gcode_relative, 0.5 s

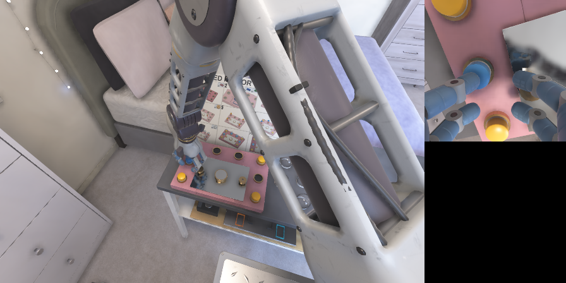R 618 404 64, 3 3 -100, -27 -96 -3, 32, tips 18 -23 145, 18 26 146, -18 25 146, -18 -25 146. Base. Camera 246 211 673, 62 18 -76, 28 -96 0

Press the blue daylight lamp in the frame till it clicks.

G91 G1 X1.8 Y-4.3 Z22.2 A0.0 B0.0 C0.0 S56.0
M100 (thumb) -0.1 -14.3 0.9
M100 (index) 0.0 6.6 0.1
M100 (middle) 0.0 8.0 -0.1
M100 (ring) 0.0 -8.1 -0.2
